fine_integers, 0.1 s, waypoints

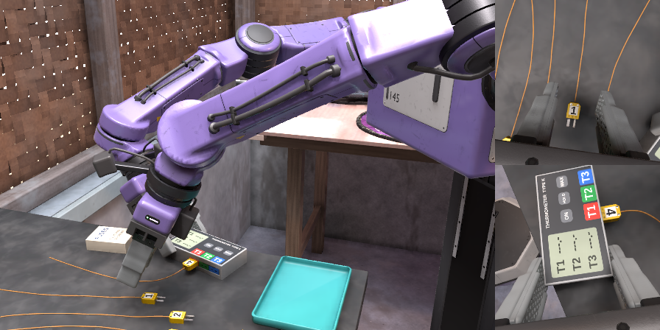R 568 35 21, -36 49 -79, 80 59 0, 64. L 653 154 57, 39 -17 -91, -42 -91 0, 41. Camera 684 780 437, -27 -89 -36, -96 30 0
56788,3524,2087,-11356,-22539,-3921,6351,65300,15391,5674,29133,-6347,6477,4096

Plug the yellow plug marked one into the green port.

56883,3553,2086,-11353,-22529,-3924,5194,65305,15329,5403,29106,-6348,6483,4096
